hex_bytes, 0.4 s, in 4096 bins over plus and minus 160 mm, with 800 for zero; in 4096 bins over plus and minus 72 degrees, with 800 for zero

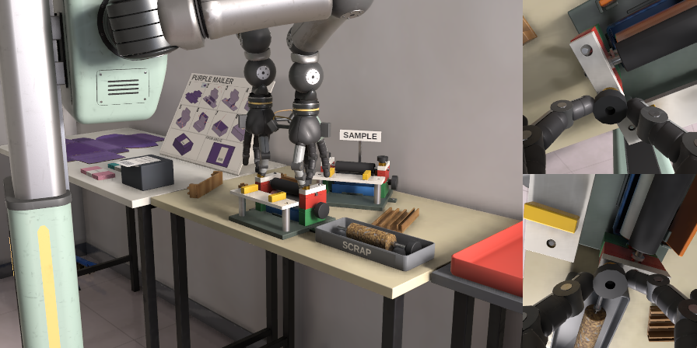R 96 362 1374, 0 100 0, 44 0 90, 23, tips 0 -21 144, 23 78 145, 0 20 146, -23 78 145. L -6 362 1488, -1 100 0, 21 0 -98, 23, tips 0 22 144, 23 -86 142, 0 -20 146, -23 -79 145. Base. Camera 485, 0 25 97, 100 1 0

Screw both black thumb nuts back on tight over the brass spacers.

7FF8018047FE800782C8E8007D58068008008008008367F58008008008048047FF8007FE69DC758008317FB8008017FD8007C97F18007E27F1800800800
